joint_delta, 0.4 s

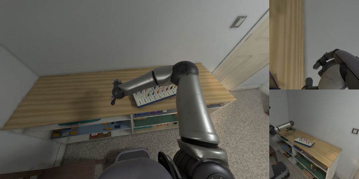R joints 110 16 55 106 37 64 -105, 552 29 171, 42 -35 -84, 83 53 20, 13, tips 14 21 91, 14 57 92, 5 36 62, -8 34 56. Torso joints 787. Base. Head -8 52. Camera 125 -11 672, 61 -9 -79, -14 -99 0

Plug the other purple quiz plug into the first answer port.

R329411579209672378520501t500500500i500500500m500500500r500500500 T502 B500500500
